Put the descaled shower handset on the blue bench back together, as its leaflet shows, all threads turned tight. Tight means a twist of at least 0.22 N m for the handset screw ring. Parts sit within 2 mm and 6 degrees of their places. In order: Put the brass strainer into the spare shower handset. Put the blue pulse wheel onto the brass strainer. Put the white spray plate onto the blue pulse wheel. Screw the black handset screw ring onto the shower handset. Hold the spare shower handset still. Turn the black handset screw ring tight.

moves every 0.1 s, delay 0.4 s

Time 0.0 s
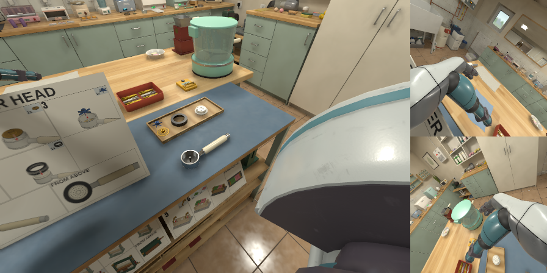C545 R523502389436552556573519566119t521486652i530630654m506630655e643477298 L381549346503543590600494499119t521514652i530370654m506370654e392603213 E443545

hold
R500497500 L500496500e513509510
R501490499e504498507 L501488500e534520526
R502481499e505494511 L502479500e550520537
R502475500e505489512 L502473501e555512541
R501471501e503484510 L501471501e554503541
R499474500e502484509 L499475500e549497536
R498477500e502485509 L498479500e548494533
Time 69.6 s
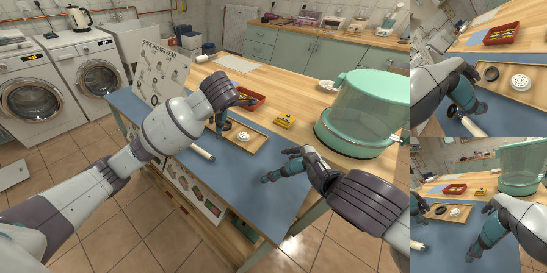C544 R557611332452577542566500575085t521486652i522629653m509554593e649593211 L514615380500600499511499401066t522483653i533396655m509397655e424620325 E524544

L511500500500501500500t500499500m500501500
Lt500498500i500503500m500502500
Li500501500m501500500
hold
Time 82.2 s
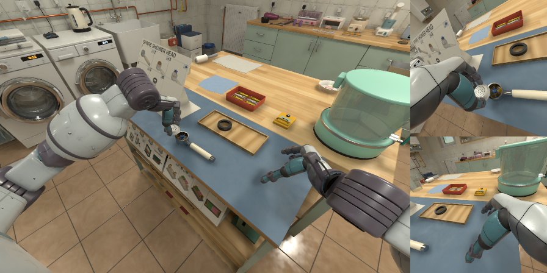C544 R557611332452577542566500575085t521486652i522629653m509554593e649593211 L467613379500600500484500401038t521472653i534414655m509413655e370607304 E524544

L516504498
L516504498
L512504498
L508505498
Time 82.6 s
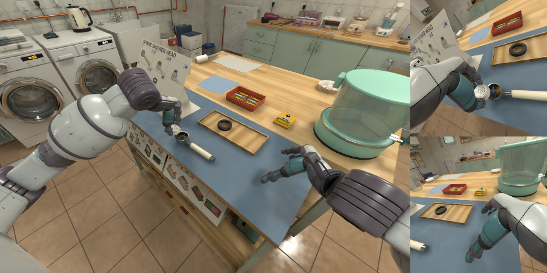C544 R557611332452577542566500575085t521486652i522629653m509554593e649593211 L468613379500600500484500401039t521473653i534414655m509413654e371608305 E524544

L504506499
L502507500
L501508500
L500508500
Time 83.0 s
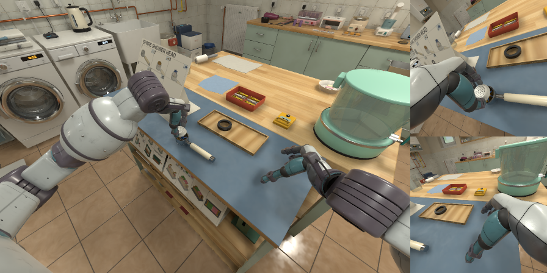C544 R557611332452577542566500575085t521486652i522629653m509554593e648593211 L475615377500600500484500401039t521473653i534414655m509413654e377611307 E524544

L500508500
L500507500
L500505500
hold
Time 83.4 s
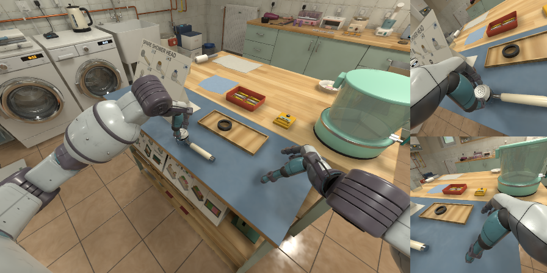C544 R557611332452577542566500575085t521486652i522629653m509554593e649593211 L476618378500600500484500401039t521473653i534414655m509413654e377612306 E524544

Lt500491499
Lt500490499i499505500
Lt501489498i499505499
hold
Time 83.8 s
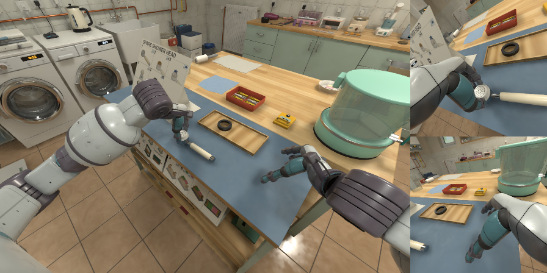C544 R557611332452577542566500575085t521486652i522629653m509554593e649593211 L476620378500600500484500401039t521473653i534415654m509413654e377613305 E524544

Lt501490498m500505499
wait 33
L500502500t500494499i500503500m500503499
L500501500t500498500i500501500m500501500
Lt500501500i500499500m500499500
L500499500
L501492501t500501500i500499500m500498500
L505485503t500501500i500499500
L517484509t500504500i500496500m500496500
L531488516t500507500i500491500m500493500
L543494523t501509500i500489500m500490500e545504531
